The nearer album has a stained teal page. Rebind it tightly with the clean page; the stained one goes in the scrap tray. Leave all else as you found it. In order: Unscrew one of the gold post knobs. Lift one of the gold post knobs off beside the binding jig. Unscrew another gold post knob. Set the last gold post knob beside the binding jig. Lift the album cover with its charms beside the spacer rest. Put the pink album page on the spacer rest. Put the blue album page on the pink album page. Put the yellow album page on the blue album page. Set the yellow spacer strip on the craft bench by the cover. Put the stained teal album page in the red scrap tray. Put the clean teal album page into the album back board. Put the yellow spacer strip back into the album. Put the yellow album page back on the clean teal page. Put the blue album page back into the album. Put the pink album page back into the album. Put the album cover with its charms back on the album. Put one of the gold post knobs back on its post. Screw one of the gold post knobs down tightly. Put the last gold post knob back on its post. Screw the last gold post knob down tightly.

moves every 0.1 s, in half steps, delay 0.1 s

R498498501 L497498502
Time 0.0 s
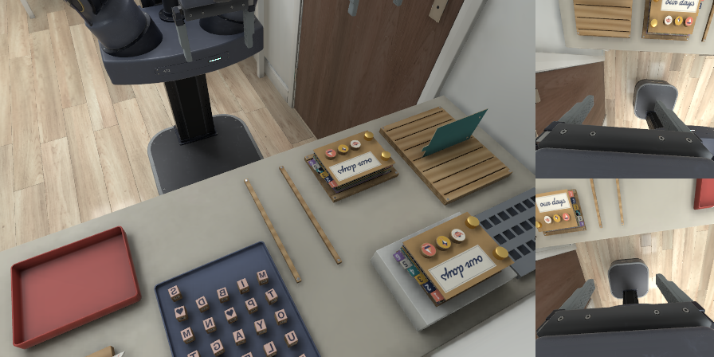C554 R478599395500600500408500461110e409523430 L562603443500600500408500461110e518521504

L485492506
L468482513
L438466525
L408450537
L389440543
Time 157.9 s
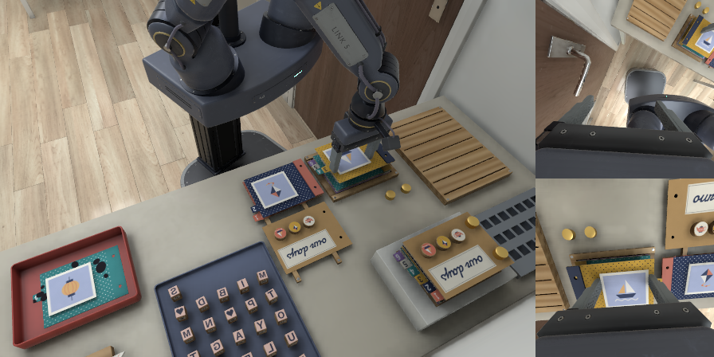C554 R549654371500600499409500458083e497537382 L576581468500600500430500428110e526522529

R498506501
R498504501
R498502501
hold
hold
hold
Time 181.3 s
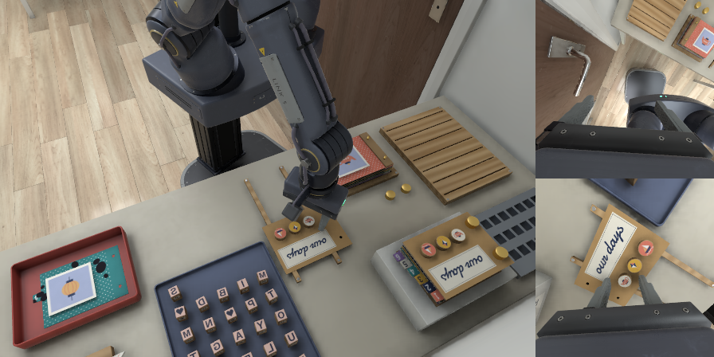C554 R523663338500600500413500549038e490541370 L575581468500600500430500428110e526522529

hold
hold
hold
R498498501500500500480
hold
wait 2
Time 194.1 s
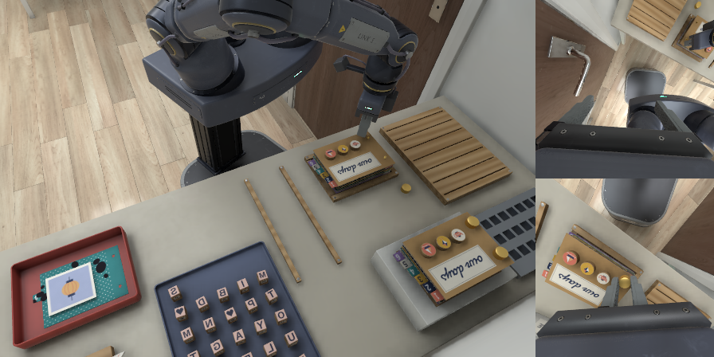C554 R559651393500600500542500591020e497554362 L576581468500600500430500428110e526522529

hold
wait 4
R511500496
R520502491
R518504492
R511504496
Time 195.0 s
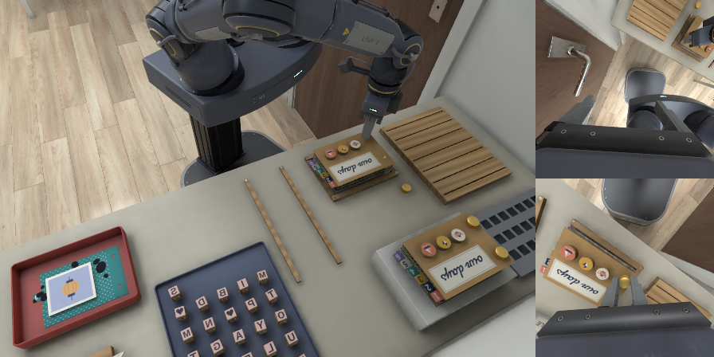C554 R562651392500600500542500591020e499556362 L576581468500600500430500428110e526522529

R504506500
R500506500
R498508501
R498506501
hold
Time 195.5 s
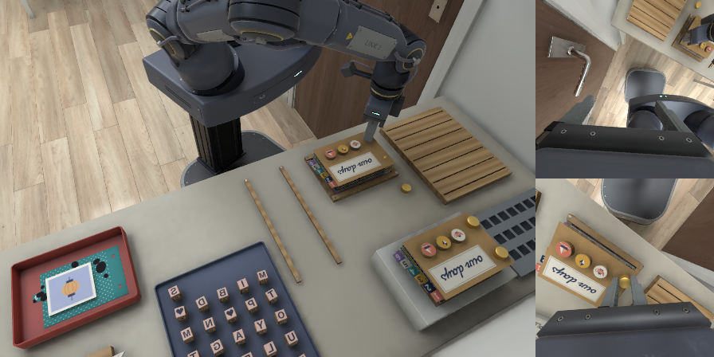C554 R562653392500600500542500591020e500557362 L576581468500600500430500428110e526522529

hold
R498500501500518500500
R498500501500540500500
R498500501499574498500e501488511
R497500499499604498500
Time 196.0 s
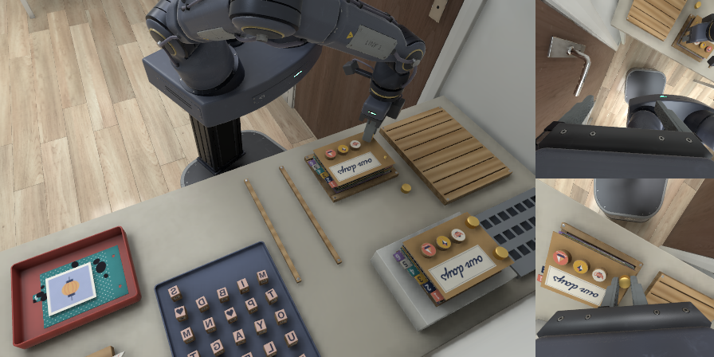C554 R562653392500600500558500581020e501556363 L575581468500600500430500428110e526522529

R497500499500622500500
R498500501500626500500
R498500501500624500500
R498500501500624500500
R498500501500626500500
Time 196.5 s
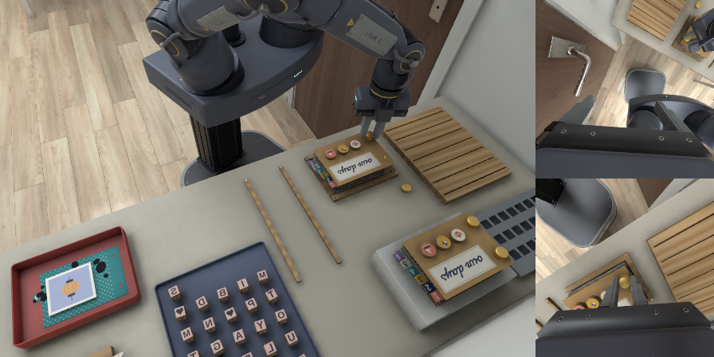C554 R562653392500600500599500488020e502550369 L576581468500600500430500428110e526522529

R498500501499624498500
R498500501500624500500
R498500501500626500500
R498500501500628500500e509482534
R498500501498626501500
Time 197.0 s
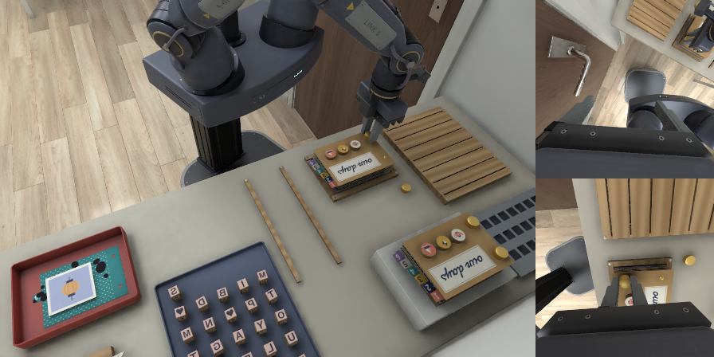C554 R562653392500600500534500406020e504544379 L576581468500600500430500428110e526522529

R497500499500624500500
R497500499500624500500
R497500499500626500500
R498500501498626501500
R498500501498626501500
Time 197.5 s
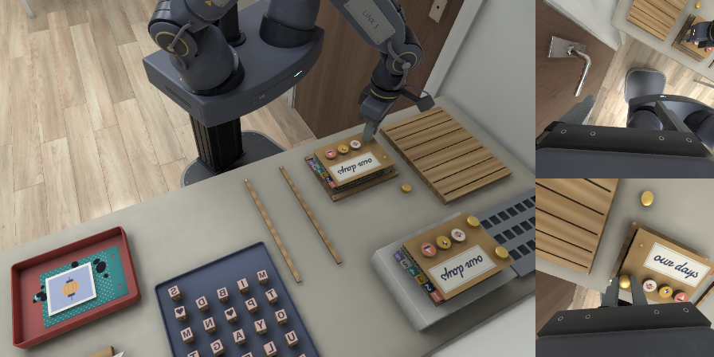C554 R562653392500600501431500427020e507540389 L576581468500600500430500428110e526522529

R498500501500624500500
R497500499500626500500
R497500499500622500500
R497500499498624501500
R497500499498626501500
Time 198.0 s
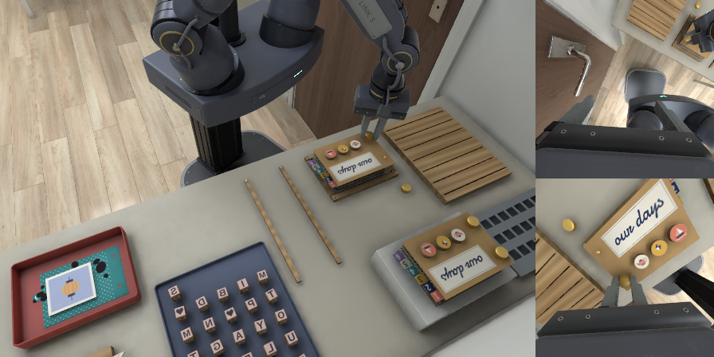C554 R563654392500600501404500529020e510537401 L576581468500600500430500428110e526522529

R497500499498622501500e514502545
R497500499499618498500
R497500499499578498500
hold
R498500501498504501500
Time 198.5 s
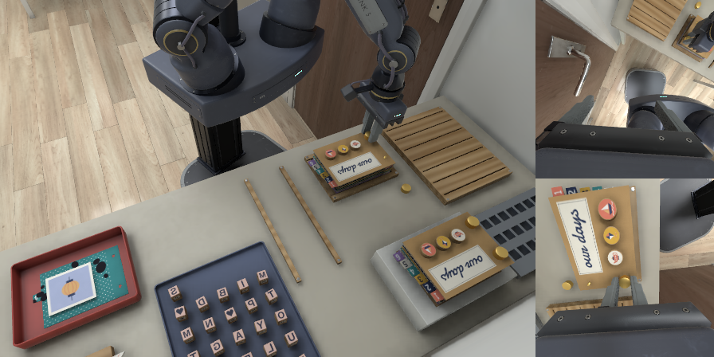C554 R563654392500600500462500593020e513537412 L576581468500600500430500428110e527522529

hold
hold
R497500499500494500510
R497500499500490500508
R497500499500480500500
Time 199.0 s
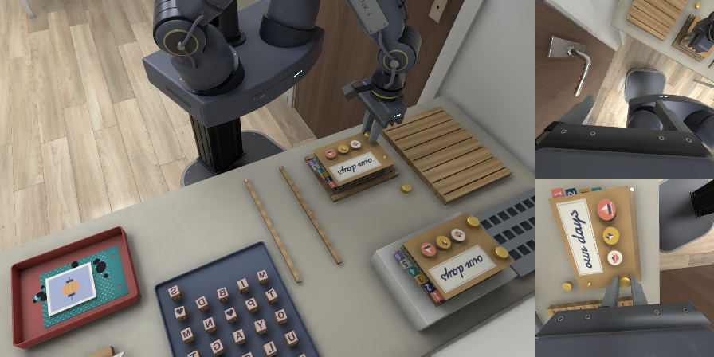C554 R563654392500600500461500592021e513538413 L576581468500600500430500428110e527522529

R498500501500466500500
R498498501502430499500
R498498501502398499500
R497498499500378500500
R497498499499376498500
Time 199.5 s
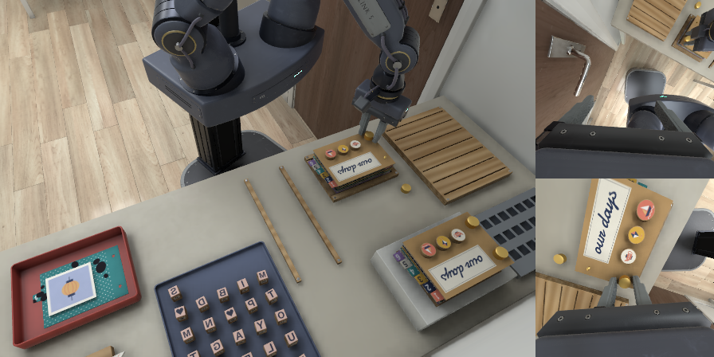C554 R563654392500600500417500556028e512537407 L576581468500600500430500428110e526522529

R498498501500376500500
R498500501500376500500
R498498501500374500500
R496498500502374499500
R497498499500374500500
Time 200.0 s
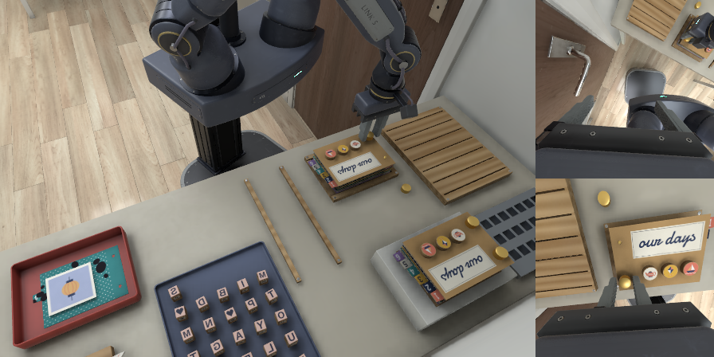C554 R563654392500600500413500451028e508538395 L576581468500600500430500428110e526522529

R497500499500374500500
R498500501500374500500e490520449
R498500501501376502500
R498500501500376500500
R498498501500376500500
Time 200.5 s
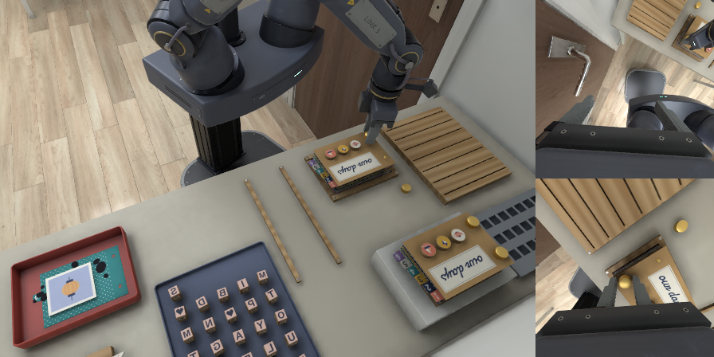C554 R563654392500600500505500400028e505542382 L576581468500600500430500428110e526522529

R497498499500376500500
R497498499500376500500
R497500499500374500500
R498500501500374500500
R498500501500376500500
